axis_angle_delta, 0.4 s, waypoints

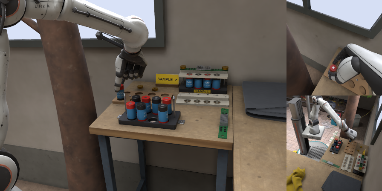R 616 -203 76, 3 35 -93, 99 -11 -1, 20, tips 21 38 177, 22 96 178, 9 61 105, -14 58 94, -31 55 84. Base. Camera -345 -410 438, 91 11 -39, 9 -99 -7

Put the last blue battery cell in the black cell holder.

position: 0.0 0.0 0.0; gripper: 0.9; thumb: 0.0 0.7 0.0; index: 0.0 -0.9 0.0; middle: 0.0 0.0 0.0; ring: 0.0 0.0 0.0; little: 0.0 0.0 0.0
